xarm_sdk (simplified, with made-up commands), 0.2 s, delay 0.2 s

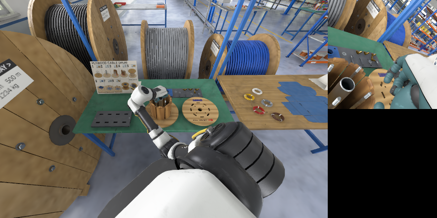R 448 -378 1028, 4 -31 -95, 14 -94 32, 21, tips 17 22 106, 17 72 108, 7 43 74, -10 40 66, -22 39 59. Base. Head -41 51. Camera 49 -53 1546, 47 -41 -78, -66 -76 0
arm.set_servo_cartesian([447.8, -378.1, 1028.0, 161.6, 0.5, 8.6])
arm.set_gripper_position(185)
arm.move_thumb(16.5, 21.6, 106.4)
arm.move_index(16.6, 71.9, 108.1)
arm.move_middle(6.5, 43.1, 74.0)
arm.move_ring(-9.5, 40.0, 65.9)
arm.move_little(-21.6, 38.9, 59.2)
base.move(0.0, 0.0, 0.0)
head.move(-40.9, 51.0)

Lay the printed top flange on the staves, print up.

arm.set_servo_cartesian([442.5, -382.6, 1025.8, 159.9, 0.2, 3.1])
arm.set_gripper_position(188)
arm.move_thumb(16.4, 21.7, 106.3)
arm.move_middle(6.5, 43.0, 74.1)
arm.move_ring(-9.6, 40.0, 65.5)
arm.move_little(-21.4, 38.9, 59.2)
base.move(0.1, 0.1, 0.0)
